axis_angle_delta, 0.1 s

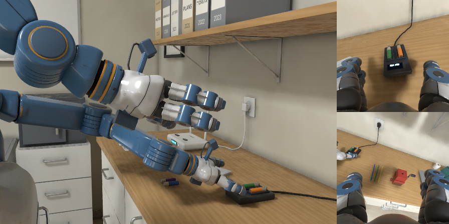R 412 -354 306, 91 -2 -42, 9 -96 25, 115, tips 0 -70 116, 15 68 118, -15 68 118. L 678 -36 69, 92 1 -39, -5 -99 -14, 115, tips 0 70 116, 15 -68 118, -15 -68 118. Camera 219 -815 387, 34 93 -15, 94 -34 1

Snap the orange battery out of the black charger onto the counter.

right position: 1.8 1.2 -0.5; rotation: 0.77 0.22 0.61 6.6; gripper: 9.4; thumb: 0.0 1.2 -0.1; index: 0.0 -1.1 -0.1; middle: 0.0 -1.1 -0.1
left position: 1.2 -0.3 -2.0; rotation: -0.10 -0.93 -0.35 0.1; gripper: 9.4; thumb: 0.0 -1.2 -0.1; index: 0.0 1.2 -0.1; middle: 0.0 1.2 -0.1
